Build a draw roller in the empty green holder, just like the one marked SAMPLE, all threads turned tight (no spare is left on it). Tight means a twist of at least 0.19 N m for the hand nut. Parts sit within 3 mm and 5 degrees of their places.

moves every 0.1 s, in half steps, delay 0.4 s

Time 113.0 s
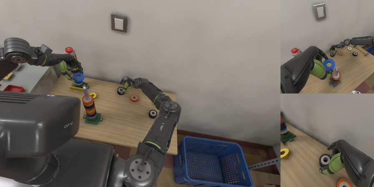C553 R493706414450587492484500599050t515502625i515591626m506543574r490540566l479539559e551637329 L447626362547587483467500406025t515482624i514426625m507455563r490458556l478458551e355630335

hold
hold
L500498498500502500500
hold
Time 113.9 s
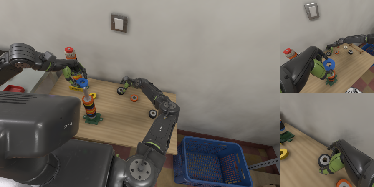C553 R493707415451587492485500599050t515502625i515591626m506543574r490540566l479539559e550638329 L451628358546587481463500407025t515482624i514426625m507455563r490458556l478458551e357631337

R502504498t500503500i500496500 L502508498
R502514498 L504518498
R500526498t500503500i500496500e484514503 L502530496
R500530498t500503500i500496500e482518503 L500536498
R500524498500500498500t500503500i500496500e484518499 L500544498
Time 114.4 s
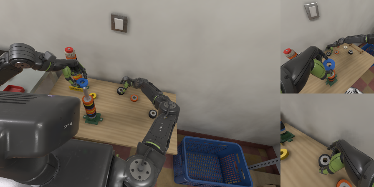C553 R493706415451587492485500599050t515502625i515591626m506543574r490540566l479539559e550638329 L451628358546587481463500407025t515482624i514427625m507455563r490458556l478458551e357631337

R500516496t500503500i500496500e490516499 L500550498
R502506498t500503500i500496500e494508500 L500564498
Rt500503500i500496500 L500576498
Rt500503500i500496500 L500572498
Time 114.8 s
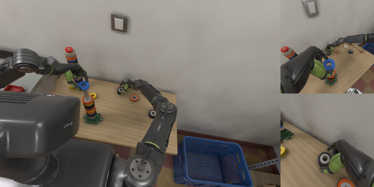C553 R493712415451587492485501599044t515506625i515586626m506543574r490540566l479539559e548641330 L451634358546587481463500407025t515482624i514426625m507455563r490458556l478458551e356635335

Rt500503500i500495500 L500560498
Rt500503500i500495500 L500542498
Rt500499500i500499500 L500524498
Rt500505499i500494499m500500499r500500499 L502510498
